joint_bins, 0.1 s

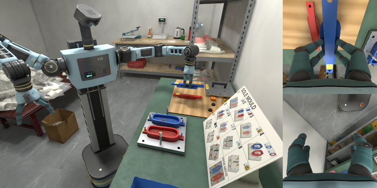R joints 25 132 -21 135 -56 71 112, 303 -359 197, 0 0 -100, 0 100 0, 112, tips 19 -66 131, 19 66 131, -19 66 131, -19 -66 131. L joints 80 83 -71 88 -92 100 -46, 432 514 158, 0 0 -100, 64 -77 -1, 30, tips 19 23 131, 19 -23 132, -19 -22 132, -19 21 131. Torso joints 684. Base. Camera 1052 -256 603, -74 47 -48, 55 83 -3

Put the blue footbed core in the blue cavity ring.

128 128 128 128 128 128 128 255 128 128 128 128 128 128 128 128 128 128 128 128 130 116 127 130 127 129 141 35 128 128 128 128 128 128 128 128 128 128 128 128 128 128 128 128
